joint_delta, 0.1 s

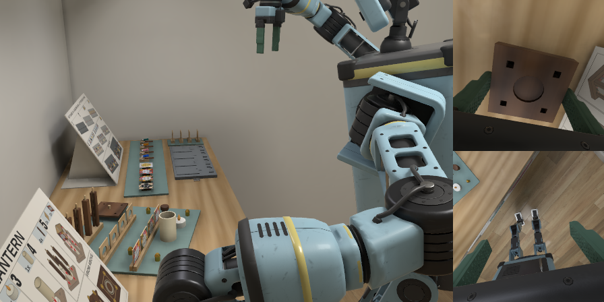R joints 135 23 -81 81 118 -115 67, 417 -113 490, 0 0 -100, 0 -100 0, 110. L joints 117 114 -115 82 86 -77 98, 163 742 64, 1 -1 -100, 79 62 1, 95. Torso joints 499. Base. Camera -72 1078 578, 44 -84 -31, -88 -47 1

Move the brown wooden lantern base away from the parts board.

R499500500500500500500500 L487512604524489405503490 B500500500
